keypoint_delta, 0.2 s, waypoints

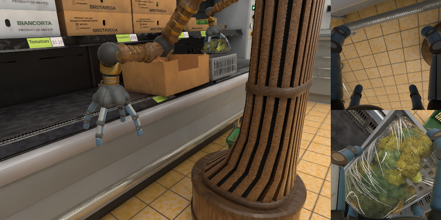R 428 141 2020, 21 97 14, -65 24 -72, 169, tips 0 -81 184, 119 -7 172, 2 107 178, -103 -8 179. L -217 350 801, -8 100 0, 20 1 98, 195, tips 0 110 179, 110 0 179, 0 -110 179, -110 0 179. Camera 1052, -1 33 94, 100 3 0

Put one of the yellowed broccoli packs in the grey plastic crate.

R500518499490504489510497511t500508500i444510510m498449505r552509505 L500500500
